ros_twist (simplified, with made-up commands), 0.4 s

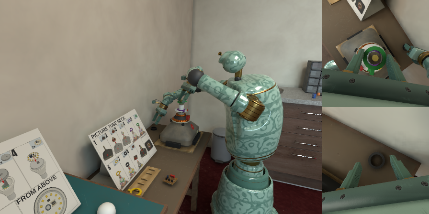R 655 -262 66, 46 21 -87, 41 -91 0, 66. L 454 -111 288, 46 24 -86, 48 -88 1, 51. Base. Camera 431 1243 665, 11 -95 -30, -99 -12 0

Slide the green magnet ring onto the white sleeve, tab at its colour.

right_twist: {linear: {x: 0.000, y: 0.000, z: 0.000}, angular: {x: 0.00, y: 0.00, z: 0.00}}
right_gripper: {position: 0.066}
left_twist: {linear: {x: -0.001, y: 0.000, z: -0.060}, angular: {x: 0.00, y: 0.00, z: 0.00}}
left_gripper: {position: 0.041}
cmd_vel: {linear: {x: 0.000, y: 0.000}, angular: {z: 0.000}}
